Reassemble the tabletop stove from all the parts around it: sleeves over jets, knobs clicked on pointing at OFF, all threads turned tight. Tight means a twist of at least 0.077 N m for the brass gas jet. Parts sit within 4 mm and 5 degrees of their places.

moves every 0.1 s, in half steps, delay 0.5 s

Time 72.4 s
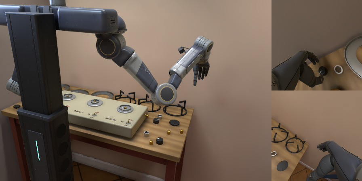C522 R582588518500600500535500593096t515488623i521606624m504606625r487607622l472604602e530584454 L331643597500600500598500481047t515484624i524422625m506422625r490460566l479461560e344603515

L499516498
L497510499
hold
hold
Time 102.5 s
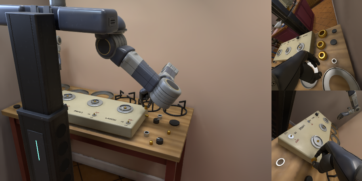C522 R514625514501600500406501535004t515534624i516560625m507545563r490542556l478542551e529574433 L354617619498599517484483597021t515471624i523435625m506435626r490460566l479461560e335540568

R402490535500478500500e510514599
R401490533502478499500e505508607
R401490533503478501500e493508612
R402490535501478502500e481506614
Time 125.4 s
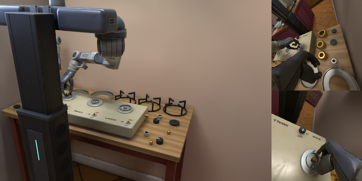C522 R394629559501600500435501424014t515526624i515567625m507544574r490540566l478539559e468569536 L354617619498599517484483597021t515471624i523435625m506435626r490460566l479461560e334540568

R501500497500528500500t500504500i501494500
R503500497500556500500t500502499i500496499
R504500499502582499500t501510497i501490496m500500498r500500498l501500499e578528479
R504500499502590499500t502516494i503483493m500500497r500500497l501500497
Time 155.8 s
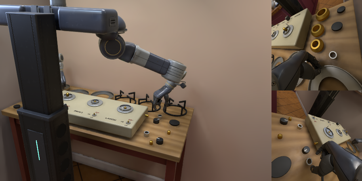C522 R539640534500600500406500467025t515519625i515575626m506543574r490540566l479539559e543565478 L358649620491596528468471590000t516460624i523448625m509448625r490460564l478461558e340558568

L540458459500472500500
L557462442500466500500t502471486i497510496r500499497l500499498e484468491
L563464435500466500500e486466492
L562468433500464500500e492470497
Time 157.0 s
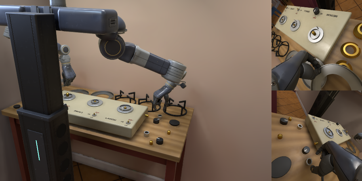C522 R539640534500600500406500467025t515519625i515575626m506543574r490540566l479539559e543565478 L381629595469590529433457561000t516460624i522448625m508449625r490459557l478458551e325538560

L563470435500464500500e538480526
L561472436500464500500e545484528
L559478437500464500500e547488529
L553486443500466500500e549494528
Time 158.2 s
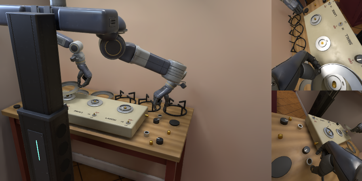C522 R539640534500600500406500467025t515519625i515575626m506543574r490540566l479539559e543565478 L416616559457590502410457503000t516460624i522448625m508449625r490458556l478458551e343528573

L497500499
Li498508497m497513493
hold
hold
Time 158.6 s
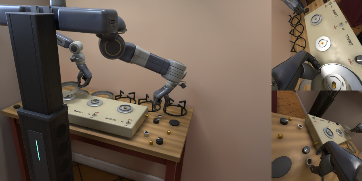C522 R539640534500600500406500467025t515519625i515575626m506543574r490540566l479539559e543565478 L416617559457590502410457502000t516460624i522448625m508449625r490458556l478458551e344528573

L498506507495500504500i498510495m502507496
L501514513493500509500i498511495m503505498
L502520510491500510500
L502524506491500510500t499472486m500510495
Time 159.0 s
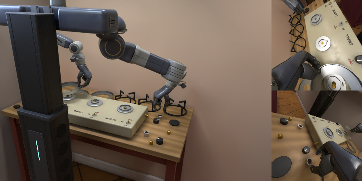C522 R539640534500600500406500467025t515519625i515575626m506543574r490540566l479539559e543565478 L416617559457590502410457502000t516460624i524447625m505450625r490457556l478458551e343528573

L499524503493500509500i497510496m499512493
L499524498493500509500
L499524498
L499524498e515512505
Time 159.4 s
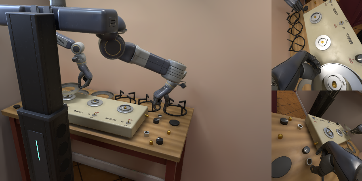C522 R539640534500600500406500467025t515519625i515575626m506543574r490540566l479539559e543565478 L416618560455589499411455503000t517459624i524446625m506450625r490457556l478458551e345529574

L497524499e510512505
L497524499e507516502
L497524499e507518502
L497522499e507514502
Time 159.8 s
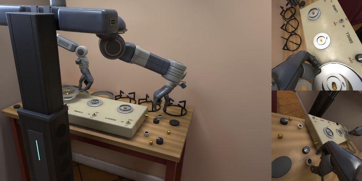C522 R539640534500600500406500467025t515519625i515575626m506543574r490540566l479539559e543565478 L416624561448585493414449506000t517459624i524446625m508450625r490457556l478458551e350534576

L499518498e505508502
L499514498
hold
hold
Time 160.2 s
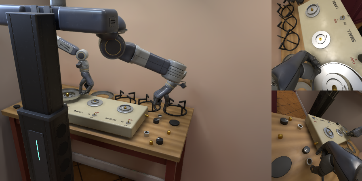C522 R539640534500600500406500467025t515519625i515575626m506543574r490540566l479539559e543565478 L416630561448585493415448506000t517459624i523446625m508450625r490457556l478458551e351537576

L497500499
Lt497472486i498511496
hold
hold
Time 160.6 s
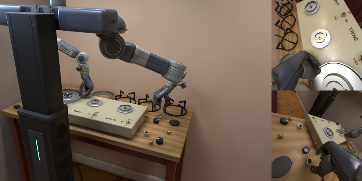C522 R539640534500600500406500467025t515519625i515575626m506543574r490540566l479539559e543565478 L416634561448585493414449506000t517459624i523446625m508450625r490457556l478458551e352539577

L497496503
L496496506
L496498506
L497502503
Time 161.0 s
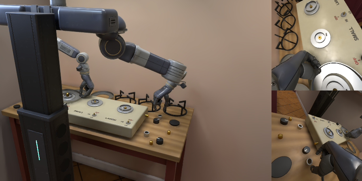C522 R539640534500600500406500467025t515519625i515575626m506543574r490540566l479539559e543565478 L416634561448585493414449506000t517459624i524446626m508450625r490457556l478458551e353539577

hold
hold
L497498499
hold
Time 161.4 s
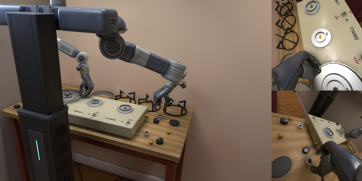C522 R539640534500600500406500467025t515519625i515575626m506543574r490540566l479539559e543565478 L416633562448585493414449506000t517459624i524446626m508450625r490457556l478458551e352539577

Lt497478490i498507497m498508496
L499498498t499492497i499502499m499503499
Lt500501500i500499500m500499500
L499496498t500502500i500498500m501498500
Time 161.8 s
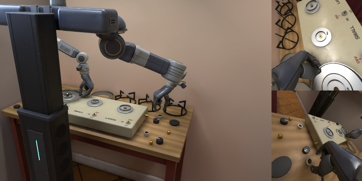C522 R539640534500600500406500467025t515519625i515575626m506543574r490540566l479539559e543565478 L415634563448585493414449506000t517459624i524446626m508450625r490457556l478458551e352539577

L498492501t500503500i500497500m501497500
L497478508t500503500i500496500m501496500
L495466515t499510500i500491500m500486500r500502503l500502504
L494470528499502498500t498508500r501503504l500501503
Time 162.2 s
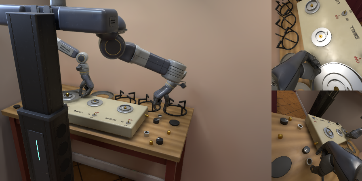C522 R539640534500600500406500467025t515519625i515575626m506543574r490540566l479539559e543565478 L415634563448585493414449506000t517460624i524446626m507449625r490457556l478458551e352539577

L490484542500506496500m498491500r500501505l501502506
L488498547501516491500m498498500r500501503l501501503
L490508547501526487500m499501500r500500502l500500502e477510491
L489512545502530484500r500500502l500500502
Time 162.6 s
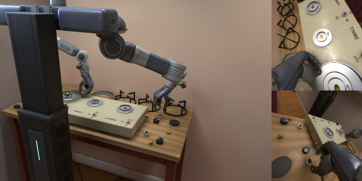C522 R539640534500600500406500467025t515519625i515575626m506543574r490540566l479539559e543565478 L415630564448585493415448506006t517464625i524442626m508445625r490457556l478458551e351538576

L489514545502532482500m500501500r500500502
L489516543500532483500r500500502
L489518543498532484500r500500502l501500502
L489518543497532482500r500500502
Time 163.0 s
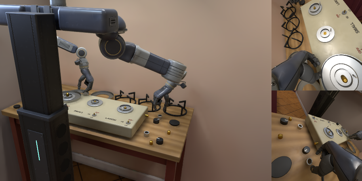C522 R539640534500600500406500467025t515519625i515575626m506543574r490540566l479539559e543565478 L414628572451587496413452511022t516471624i524435626m507434625r490459561l478461556e347537575

L489520543497530482500r500500502
L489524543498530484500e507534497
L490526540496530484500e515534499
L492528535497528486500
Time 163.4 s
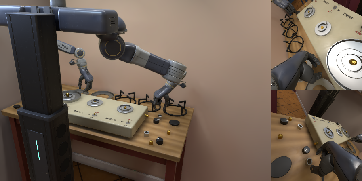C522 R539640534500600500406500467025t515519625i515575626m506543574r490540566l479539559e543565478 L412632584464593507413464534021t515471624i524435626m507435625r490460564l478461558e342542572

L492530524496522489500
L496520512498512494500
hold
hold
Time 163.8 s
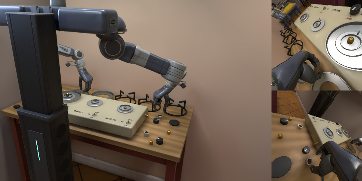C522 R539640534500600500406500467025t515519625i515575626m506543574r490540566l479539559e543565478 L411636592477597511418474551021t515471624i524435626m507435625r490460566l479461559e340551570

hold
hold
L498512501
L500526500
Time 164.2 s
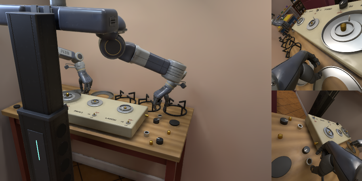C522 R539640534500600500406500467025t515519625i515575626m506543574r490540566l479539559e543565478 L410642598486598511425483564021t515471624i524435626m507435625r490460566l479461559e343557570

L499532498501502497500
L499530498
L499526496
L499522498e512508504
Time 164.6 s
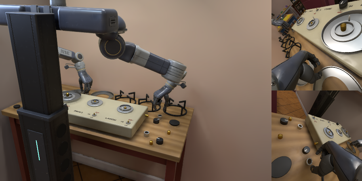C522 R539640534500600500406500467025t515519625i515575626m506543574r490540566l479539559e543565478 L410642598486598511425482564021t515471624i524435626m507435625r490460566l479461559e343557570

L499518498
L499510498
L499504498
hold
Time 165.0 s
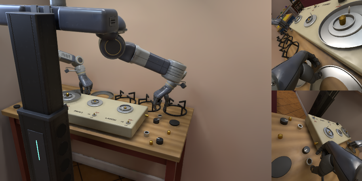C522 R539640534500600500406500467025t515519625i515575626m506543574r490540566l479539559e543565478 L410648598487599512426483565021t515471624i524435626m507435625r490460566l479461559e345562569

hold
Lt500495500i500506500m500505500
hold
Lt500495500i499506500m500505500
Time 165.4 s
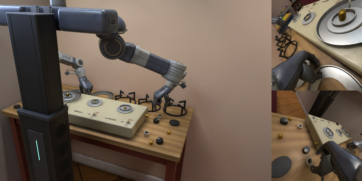C522 R539640534500600500406500467025t515519625i515575626m506543574r490540566l479539559e543565478 L410652598487599512426483565021t515471624i524435626m507435625r490460566l479461559e346563569

Lt500495500i499506500m500505500
Lt500496500i500506500m500505500
Lt500495500i500506500m500505500
Lt500495500i500506500m500505500
Lt499495500m500505500
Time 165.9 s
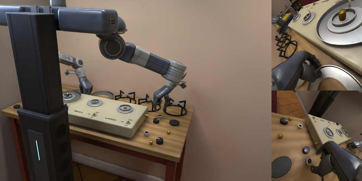C522 R539640534500600500406500467025t515519625i515575626m506543574r490540566l479539559e543565478 L410652598487599512426483565013t515467624i524440626m507439625r490460566l479461559e346563569

L499494498504500505500i500503499m500502500
L500484496512500515500t501489496i498507497m499504497r500500499l500500499
L502476495516500520500t503479490i497511495m499509494r500500497l500500497
L502474495515500518500t504472485i496515493m499512492
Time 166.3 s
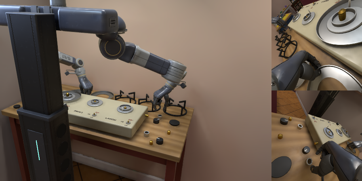C522 R539640534500600500406500467025t515519625i515575626m506543574r490540566l479539559e543565478 L410652598487598512426483565002t516462625i524446626m507445625r490460566l479461559e346563569

L501474497515500516500t504473487m499511494r500500497
L501476497514500514500t503472487m498511494r500500497l501499498
L501468497511500511500i493512495l501499498e511462513
L499454498t504471486i493510496r500500497l501499498e504462509
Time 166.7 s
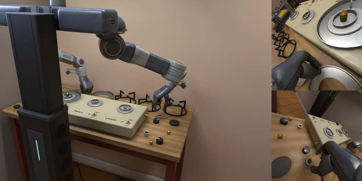C522 R539640534500600500406500467025t515519625i515575626m506543574r490540566l479539559e543565478 L410650598481597517427474564000t515460625i524448626m506447625r490460565l479461559e346561570

L497434499t505471486l500500498e491458504
L497412497i497513494r500499497l500500498e485450501
L512410481501498502500
L536432450501494502500r500499498l500499498
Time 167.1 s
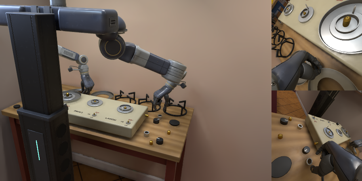C522 R539640534500600500406500467025t515519625i515575626m506543574r490540566l479539559e543565478 L410645598470591527431459560000t515461624i527452624m508448624r490460561l479460556e348553573

L556456427500492500500e526472512
L565472417500490500500i494510495m497512494r500499498e538480515
L566480415500488500500e547484516
L567484412500486500500e560488518
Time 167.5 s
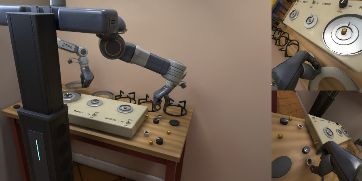C522 R539640534500600500406500467025t515519625i515575626m506543574r490540566l479539559e543565478 L410629598469591528431458559000t515460624i525450625m508448624r490459559l479460553e346543574

L565484413500486500500e564490516
L565484413500488500500e568488515
L565486413500488500500t506471486i494512494m500511494r499499500l500499499e575494512
L566484415500486500500e582496507
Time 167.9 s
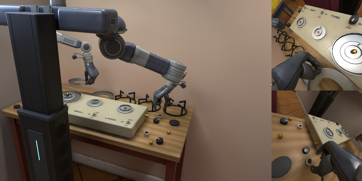C522 R539640534500600500406500467025t515519625i515575626m506543574r490540566l479539559e543565478 L423620582467591526428458555000t515460624i526451625m506448624r490458557l478459552e350536576

L565484413500486500500e591494502
L565484413500486500500i499515493m502508496e591494497
L562490416500486500500e593500490
L554498424500486500500t503472486i500518492m502505497e583502488
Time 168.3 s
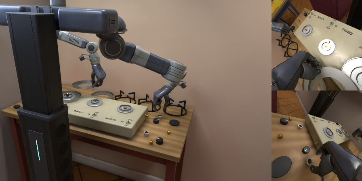C522 R539640534500600500406500467025t515519625i515575626m506543574r490540566l479539559e543565478 L437617564464591523423458548000t515460624i525450625m505448624r490458556l478459551e364533580

L542504441500488500500
L526514462500490500500t500472486m499506497
L512516481i493514494m498509496
L502506493499498498500
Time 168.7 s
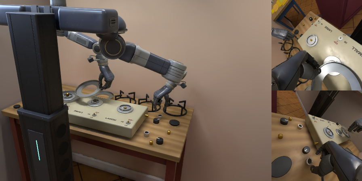C522 R539640534500600500406500467025t515519625i515575626m506543574r490540566l479539559e543565478 L452614545462591519419457540000t517460624i519447626m505451623r490457556l478458551e383532580

Lm499511494
L497498499
Li497517492m500507496
L499504498501500504500
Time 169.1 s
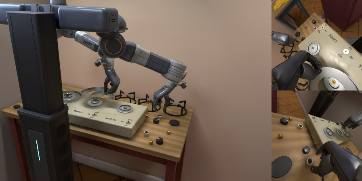C522 R539640534500600500406500467025t515519625i515575626m506543574r490540566l479539559e542564478 L460616534460590516416457533000t518460624i527451625m507448625r490457556l478458551e398533577

L499516496499500509500
L499526496499500513500t501472487i497516493
L499528498499500513500
L499528498498500511500
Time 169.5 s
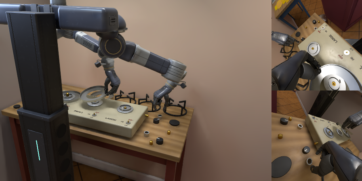C522 R539640534500600500406500467025t515519625i515575626m506543574r490540566l479539559e542564478 L461617534461591515415458533000t517460624i522448626m505450624r490457556l478458551e398534577

L497528499499500509500t500471486i495514493
L497526499500500506500
L499526498e514512492
L497526499e511512494
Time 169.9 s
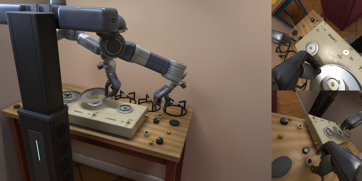C522 R539640534500600500406500467025t515519625i515575626m506543574r490540566l479539559e543564478 L461620533456588515418453533000t517460624i523448626m505450624r490457556l478458551e402536576

L497526499e507516495
L497524497i501516493e505516496
L497518499
L498510501
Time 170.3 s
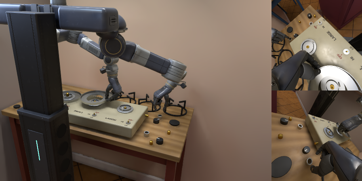C522 R539640534500600500406500467025t515519625i515575626m506543574r490540566l479539559e543564478 L461626533450585514421448533000t515460624i520448625m506449624r490457556l478458551e405541574

hold
hold
Lt502472486i502517493m500507497
hold
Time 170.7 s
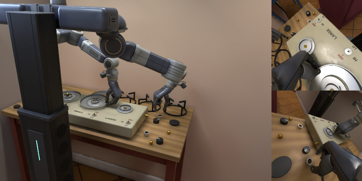C522 R539640534500600500406500467025t515519625i515575626m506543574r490540566l479539559e542564478 L461633533449585514421448533000t514460624i518448625m505449624r490457556l478458551e406544574

hold
L498496501t500472486i497512494m499509495
L499496503i496511495
L500498504
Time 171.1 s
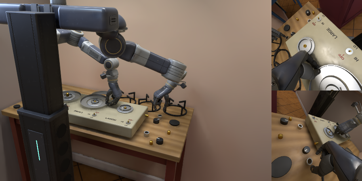C522 R539640534500600500406500467025t515519625i515575626m506543574r490540566l479539559e542564478 L461634533449585514421448533000t514460624i517448625m505449624r490457556l478458551e407544573

L499502503
hold
hold
hold
